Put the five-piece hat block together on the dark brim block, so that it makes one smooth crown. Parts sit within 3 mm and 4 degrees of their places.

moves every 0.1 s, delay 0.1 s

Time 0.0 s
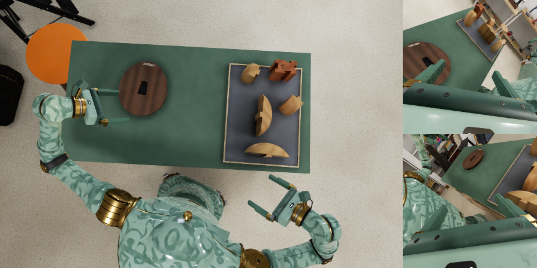C583 R552722228428553546566532568110e615753169 L436722298577562515542469415110e368742250

hold
B500499496
B501497486
R501500499 B502495473
B502493461
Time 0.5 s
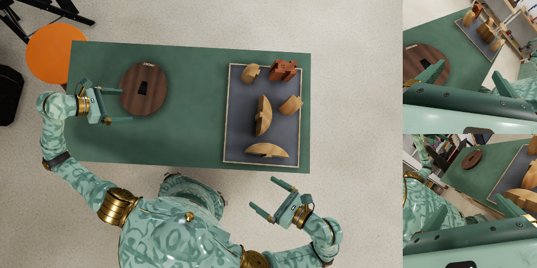C583 R554722226430553548568532566110e615753167 L441722299578561513539469413110e370742252

L501499499 B502490449
B502488440
B503487434
B503486428
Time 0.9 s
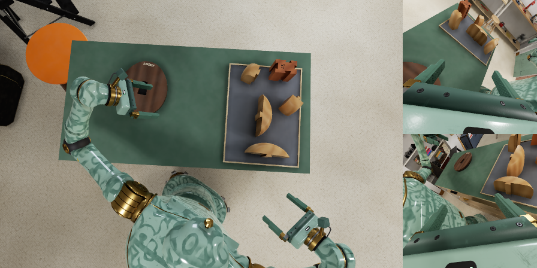C583 R567722212439553559578532553110e617753146 L467721303579562500524469408110e388742266

B503486427
B503486428
B503487433
B503488439
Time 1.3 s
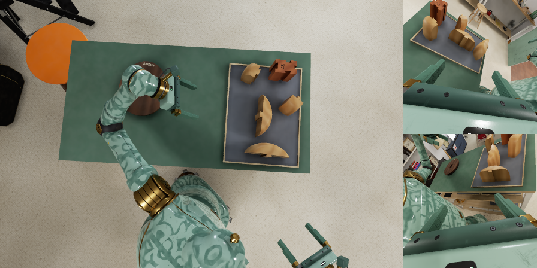C583 R580723190453553571588532535110e614753114 L503721301577562482503469405110e417742283

B502489448
B502492458
B502495471
B501497484
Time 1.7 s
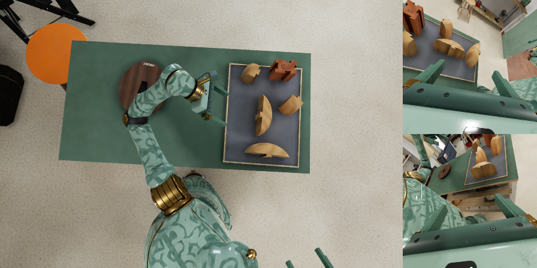C583 R586723174464552577592532522110e608753093 L526721295573562471489469406110e441742291

hold
hold
hold
L500500500
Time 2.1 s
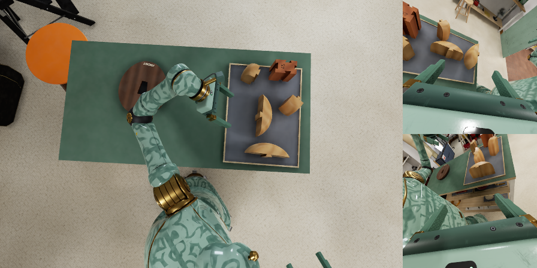C583 R586722173465553578593532520110e606753089 L529721294573562470488469406110e445742292

hold
hold
L502501502500498500500
L506502505501496500500
L512504509502492500500
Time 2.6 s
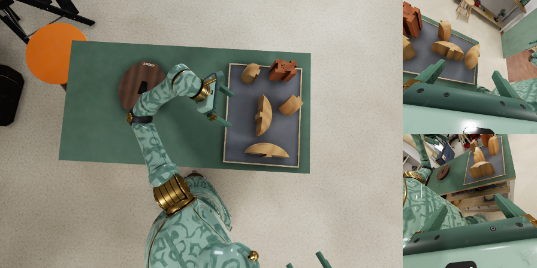C583 R587722173465553578593532520110e606753089 L529722295573562472490469406110e445743292

L517506513503488500500
L522508518503485500500
L525510521504482500500
L526510521504481501500
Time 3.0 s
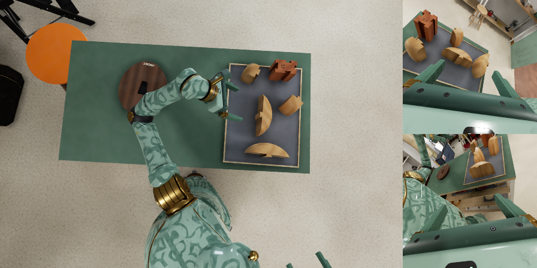C583 R587722173465553578593532520110e606753089 L538725302577563489508473404110e446742293

L526510521504481501500
L526510522504481501500e506484507
L525510522503481501500e509481508
L524510522503481502500e515486509
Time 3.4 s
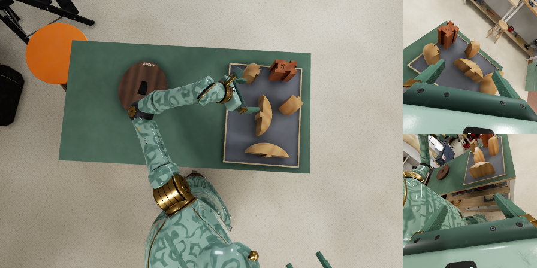C583 R587723173465553578593532520110e607753089 L549731311575565514536479409110e448736295

L524510522503481502500e527501510
L525510521503481502500e537511510
L525511521503481502500
L524510520503481503500
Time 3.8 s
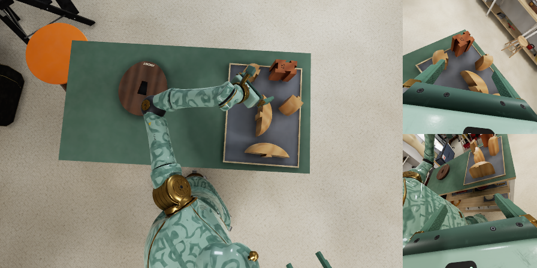C583 R587723173465553578593532520110e606753089 L560735321565567537561484422110e459734300

L524510519502481503500e538497506
L524510518502482503500e532483506
L522509517502483503500e527468506
L522509517501482503500e528462504
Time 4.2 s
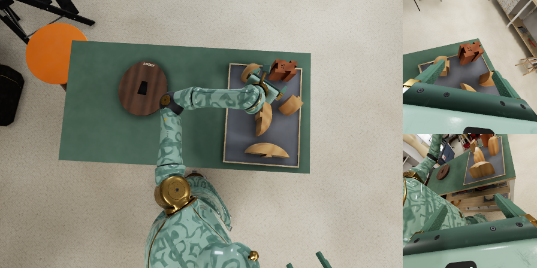C583 R587723173465553578593532520110e606753089 L571740330549568555580490441110e476733302

L522511519501481503500e536464500
L522512519501481504500e540471496
L522512518500482504500e544479492
L520512516500483503500e544486490
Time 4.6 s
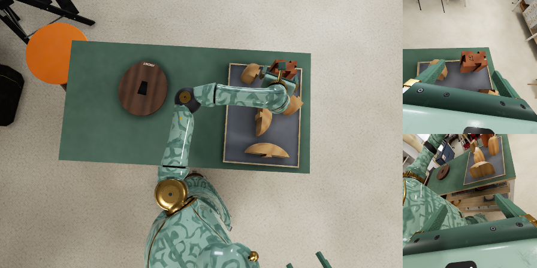C583 R587723173465553578593532520110e606752089 L580746338527570566594496466110e491718303

L518513514500485503500e541487487
L515513511500488502500e536491487
L512511508500490501500e529495487
L507511505500493501500e520498490
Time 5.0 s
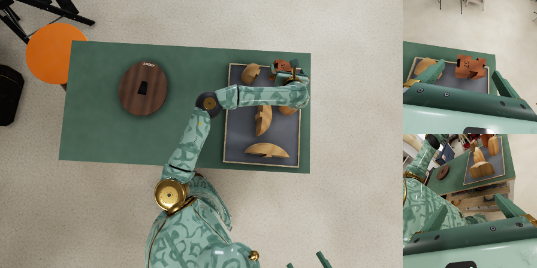C583 R587723173465553578593532520110e607753089 L588751345510571570599499487110e509712298

L504508503500497501500
L501505501
hold
hold
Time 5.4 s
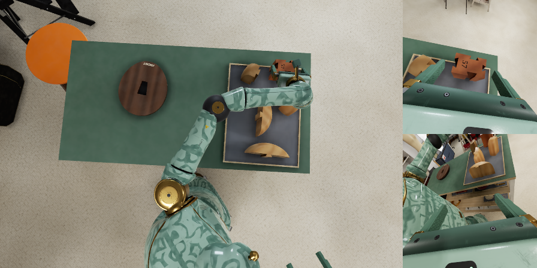C583 R587723173465553578593532520110e606753089 L590755346506571570600500491110e515713295

hold
hold
L500503502
L501508506e504500498
L502515509501500500500e506501497
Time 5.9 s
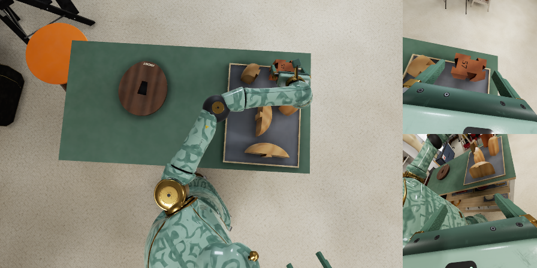C583 R587722173465553578593532520110e606753089 L590756347506571570600500491110e515713295

L502519511e506505497
L501521511501500500500e506509498
L500519510e506508498
L500514507e505505498
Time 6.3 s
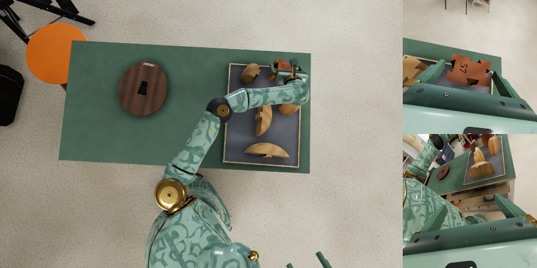C583 R587723173465553578593532520110e606753089 L590764352506570571600501491110e518715293

L500507504e503501498
L500503501
hold
hold
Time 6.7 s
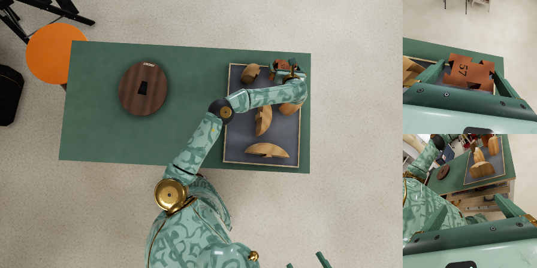C583 R587722173465553578593532520110e606753089 L591767353506570572600501491110e519716292

L499499500500500500460
L499499500500500500460
L499500500500500500460
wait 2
L500499499500500500460
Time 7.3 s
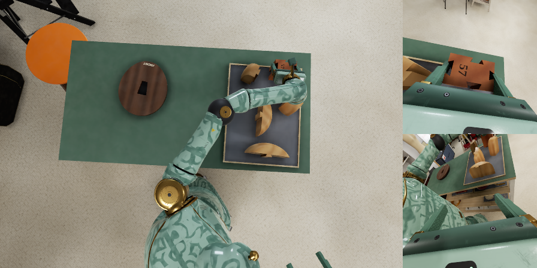C583 R587723173465553578593532520110e606753089 L590768354506570572600501491087e519716292

L500499499500500500490
L500499499500500500490
L500499500500500499490
hold
L500499500500500500500
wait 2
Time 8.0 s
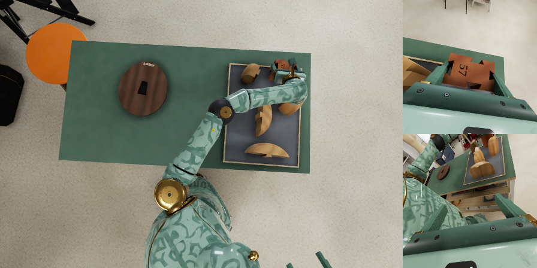C583 R587723173465553578593532520110e606753089 L591768354505570571600501492087e520716292

hold
hold
L499498499
hold
hold
L500498499
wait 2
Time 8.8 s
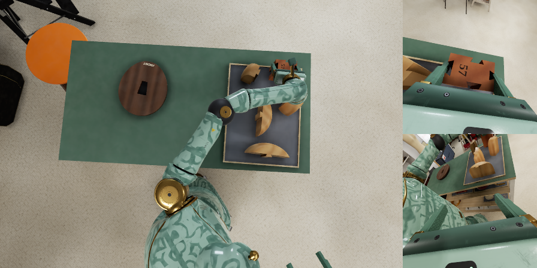C583 R587723173465553578593532520110e606753089 L591767353506570571600501491087e519716292

L499492500
L499483500
L498470499
L495459498500502500500
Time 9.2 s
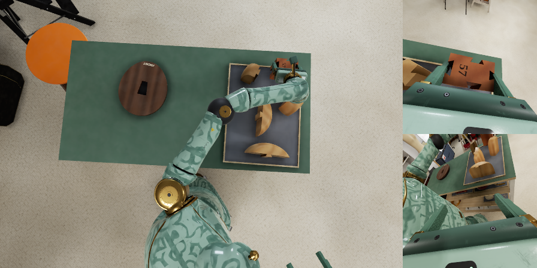C583 R587723173465553578593532520110e606753089 L590763354506570571600501491087e519714293

L488452498500504500500
L481452498500506499500
L472458497500509499500
L464466496500512500500
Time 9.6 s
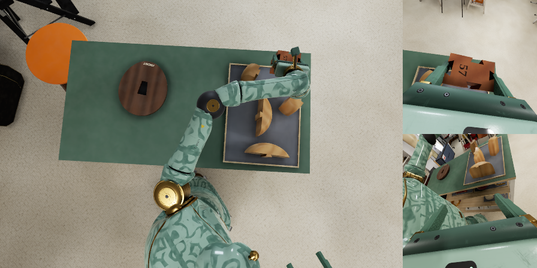C583 R587723173465553578593532520110e606753089 L584743353512570571599500484087e510704296

L457475496500514500500
L452483496500515500500
L450490495500515500500
L451496495500515501500
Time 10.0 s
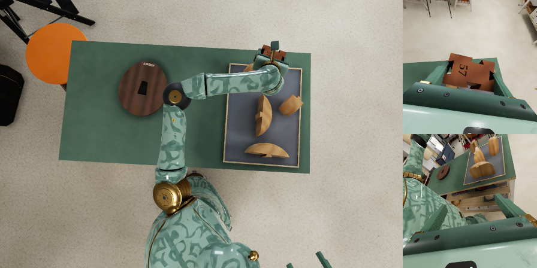C583 R587723173465553578593532520110e606753089 L565734350526570566593500463087e483701301

L450498495500516501500
L449499494500516500500
L449500494500516500500
L450499494500516500500
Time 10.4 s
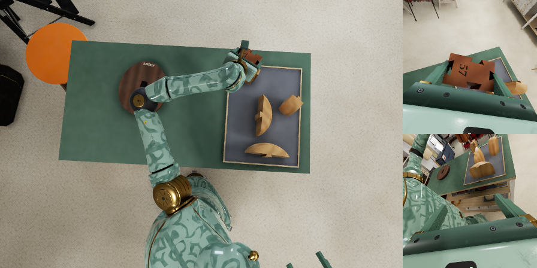C583 R587722173465553578593532520110e606753089 L544734348541570558581500442087e456710299

L450499494500516501500
L449500493500516501500e461531476
L449500493500516500500e467532476
L449500493500516500500e474528477
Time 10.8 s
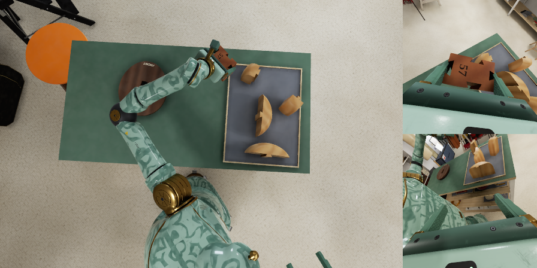C583 R587723173465553578593532520110e606753089 L522734345554571546565500424087e435723290

L449500492500516501500e477523477
L449499492499516500500e481517479
L450500492499517500500e484512481
L449499492500517501500e486505484
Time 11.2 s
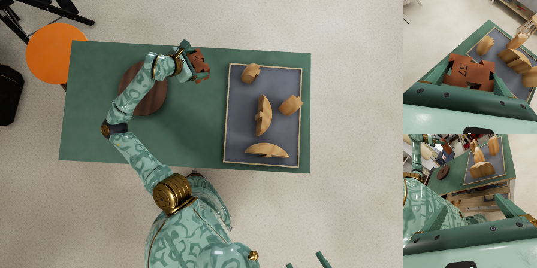C583 R587722173465553578593532520110e606753089 L500734341564571531544500410087e425733280

L449499493500516501500e487501485
L449499492500516500500e488496487
L449499492500516500500e489489490
L449500492500516501500e489483491
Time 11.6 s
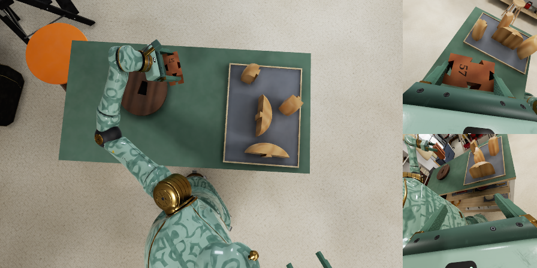C583 R587722173465553578593532520110e606753089 L477734338569571514520500402087e419734273

Re500501500 L449500492500516501500e491478493
L450501492500516500500e493475495
L452508493500516500500e496476496
L455518494500514501500
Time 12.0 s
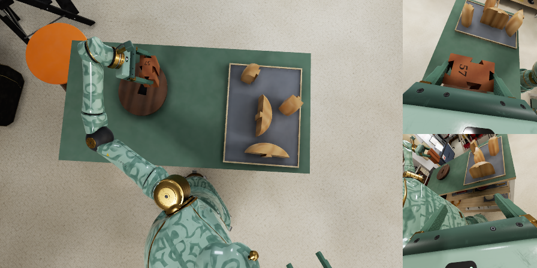C583 R587722173465553578593532520110e606753089 L455735335570571497496500400087e415726270

L465529495500511501500
L475536496500508500500
L484536498500504501500
L491531499500502501500
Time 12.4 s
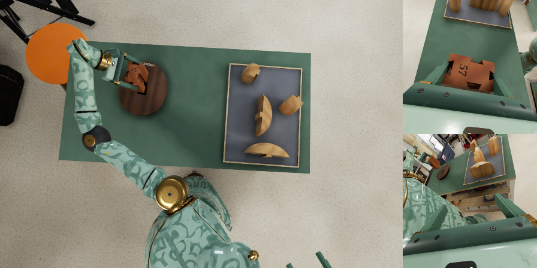C583 R586722173465553578593532520110e607753089 L441749333569571487481500402087e414720269

L496521499
L499512499
L500505499
hold
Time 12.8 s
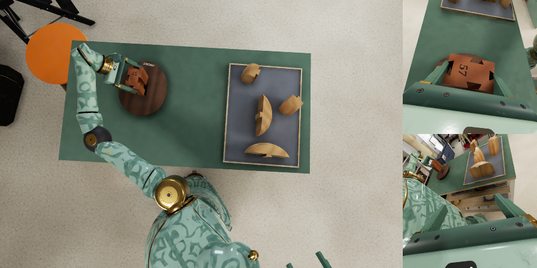C583 R586722173465553578593532520110e607753089 L440758332569571486480500402087e414723269

L499499500
hold
hold
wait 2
L502503499
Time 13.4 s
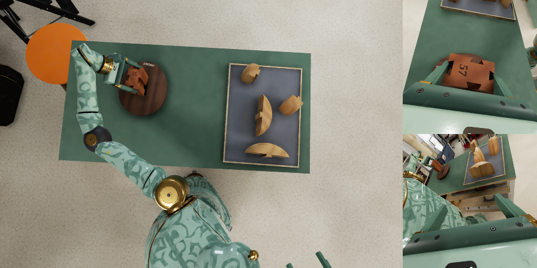C583 R586722173465553578593532520110e607753089 L439758332569571486480500402087e414723269

L504508498499501499500e501509499
L504510497
L503510498
L501510499
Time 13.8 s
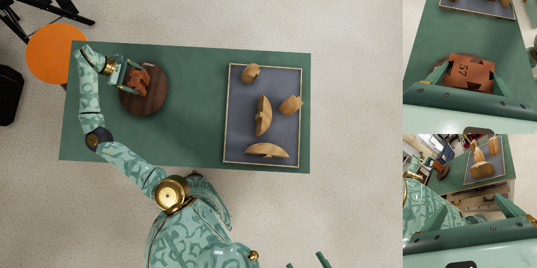C583 R586722173465553578593532520110e606753089 L441761332569571485479499402087e414726269

L500509499
L499507500
L499505500
L500502499
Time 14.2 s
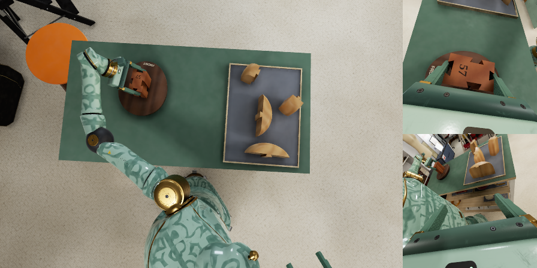C583 R586722173465553578593532520110e606753089 L441766332569571485479499402087e414728268

L500500499
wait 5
L500500500
hold
hold
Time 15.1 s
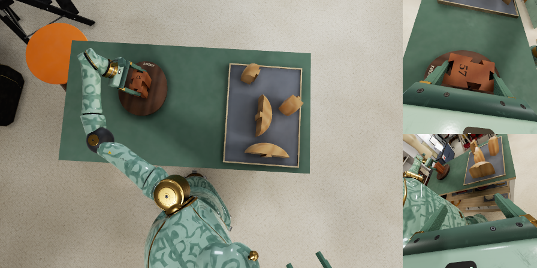C583 R586722173465553578593532520110e606753089 L441766332569571485479499402087e414728269

L500501500500500500522
hold
hold
hold
hold
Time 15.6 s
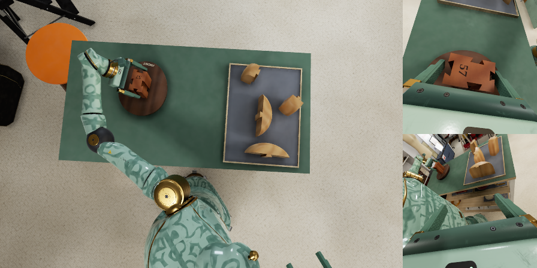C583 R587723173465553578593532520110e606753089 L441767332569571484479499402109e415728269

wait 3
L500493499
L500484499
L499472499
L500462500
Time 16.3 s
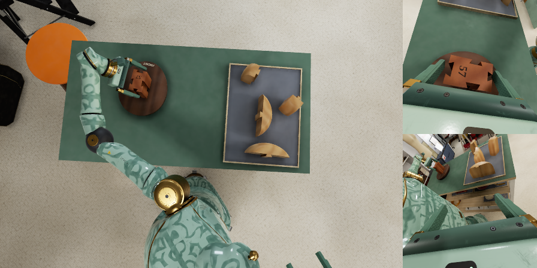C583 R586722173465553578593532520110e606753089 L441763332569571485479499402109e414727268

L501461500e501483502
L501466499e502488503
L500476500
L500486500
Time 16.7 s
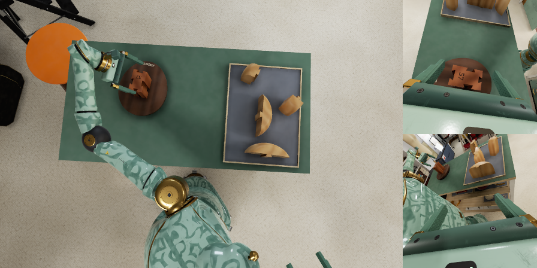C583 R586723173465553578593532520110e606753089 L441748332569571485479499402109e414720269

L500493500
hold
hold
hold
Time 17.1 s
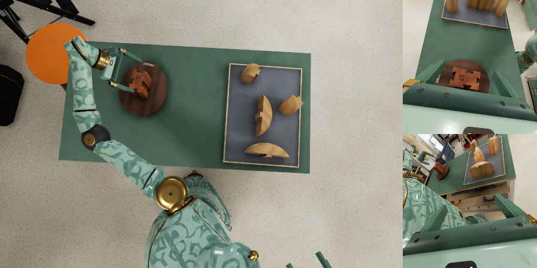C583 R586722173465553578593532520110e607753089 L441744332569571485479499402109e415718270

hold
Le499491498
Le499485497
Le499485497
Le500485498
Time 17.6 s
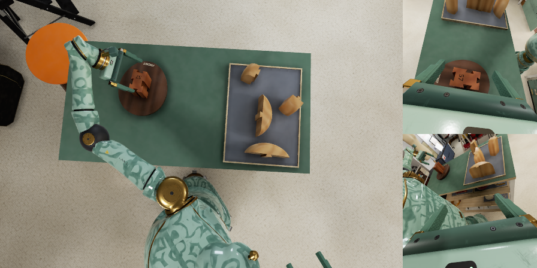C583 R586722173465553578593532520110e607753089 L441744332569571485479499402109e415714269

hold
hold
L501499500
hold
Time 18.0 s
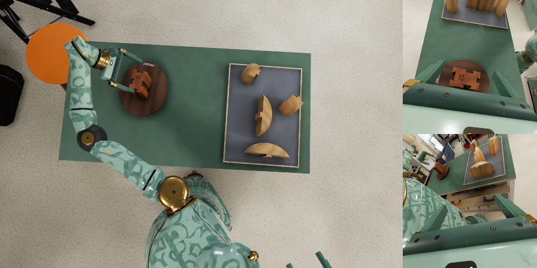C583 R587723173465553578593532520110e606753089 L441744332569571485479499402109e415710269

hold
hold
B502498502
B506493509
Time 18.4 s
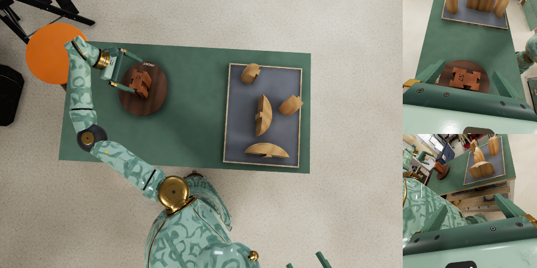C583 R587722173465553578593532520110e606753089 L441744332569571485479499402109e415711269

B510488518
B515483525
B520478533
B524473540
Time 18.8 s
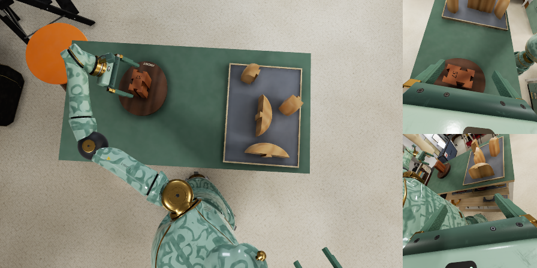C583 R594722176461553575591532526110e617753093 L439744326570570489485499401109e416711263

B528470545
B530467549
B533464554
B535463556
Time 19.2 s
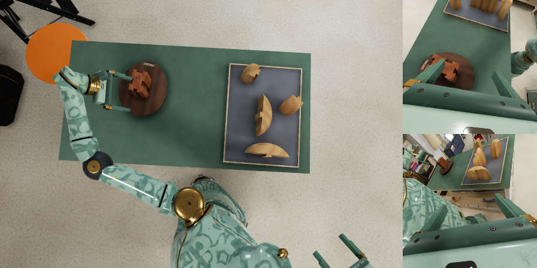C583 R609722186450553569587532539110e642753106 L434744312571571499500499400109e420711247

B535463556
B534463556
B533464554
B532466551
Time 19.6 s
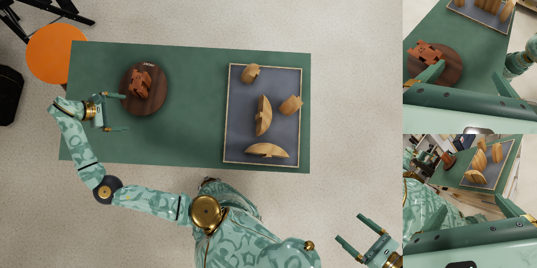C583 R626723201439553559579532553110e672753127 L432744294570571512517499401109e429711228

B529468547
B525472541
B522476536
B517481528
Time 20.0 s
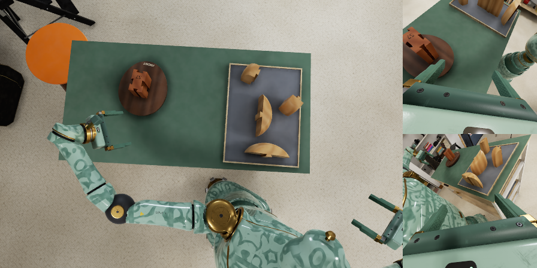C583 R638723214431553550570532563110e694753149 L432744280568571521531499405109e439711213

B512486520
B507492512
hold
hold
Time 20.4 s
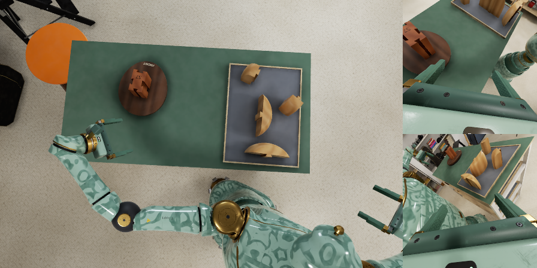C583 R641723220429553546567532567110e703753160 L433744274566571525536499407109e444711207

hold
hold
L507500502
L513500506500499500500
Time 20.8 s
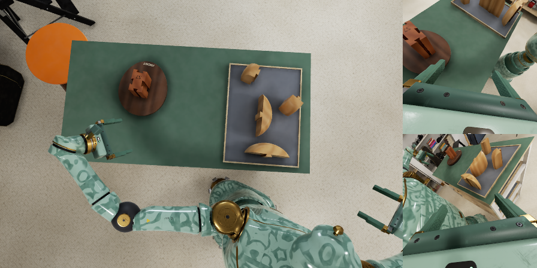C583 R641723220429553546567532567110e703753160 L433744274566571525536499407109e444711207

L524501511500497500500
L535501515500496501500
L543502518500496501500
L547502519500496500500e500520494
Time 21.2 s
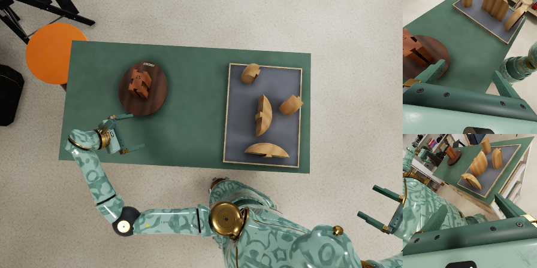C583 R641722220429553546567532567110e703753160 L446745280565571527539500408109e444715203

L548502519500496500500
L547502519500495500500
L548502518500495500500
L549502517500496500468
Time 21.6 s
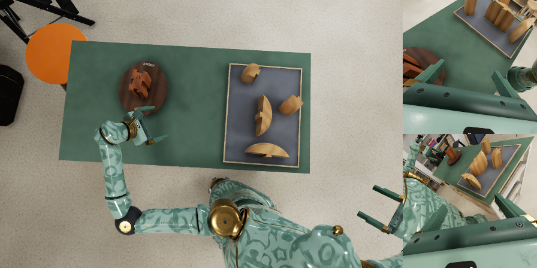C583 R641722220429553546567532567110e703753161 L467746289562572531546499411109e444722202

L550502516500496501500e500508511
L550503516500495501500e500507513
L549503515500495500500e501504518
L549503514500495500500
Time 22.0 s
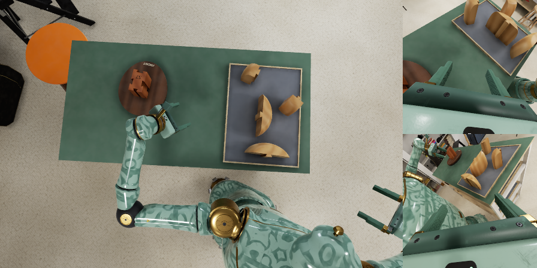C583 R641722220429553546567532567110e703753160 L489747296559573535552500414077e444725207

L550503514500495500500
L551502512501496500500
L551502511501496500500
L551503510500495500500
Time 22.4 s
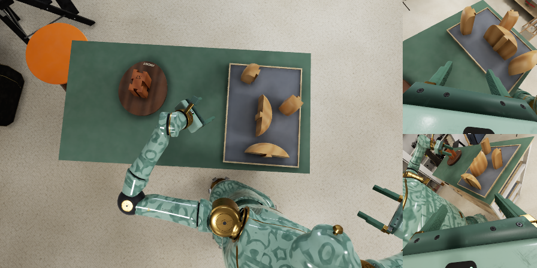C583 R641722220429553546567532567110e703753161 L511748302556573539557500418077e445724218

L551503510500495500500
L551502509500495500500
L551502508500495500500
L552503507500496501500
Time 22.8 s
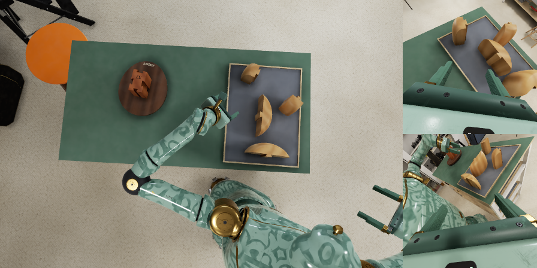C583 R641723220429553546567532567110e703753161 L534749306552574543563500423077e449720234

L553503506500496501500e527491547
L552503505500495500500e531489545
L552503503500495500500e536489543
L552503503500495500500
